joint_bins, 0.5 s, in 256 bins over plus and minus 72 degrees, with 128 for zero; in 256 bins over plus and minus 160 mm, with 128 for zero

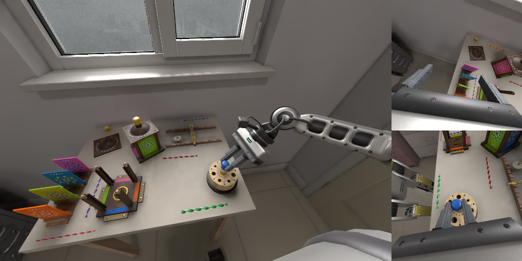R joints 29 73 -41 124 -74 63 -57, 326 -180 103, -3 67 -74, 100 4 0, 24. L joints 68 107 -57 128 -95 60 -152, 392 420 255, 64 1 -77, 2 -100 0, 110. Torso joints 421. Base. Camera 120 -21 473, 71 -18 -68, -25 -97 0

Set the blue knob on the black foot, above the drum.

127 127 127 127 126 127 127 1 128 128 128 128 128 128 128 255 128 128 128 128
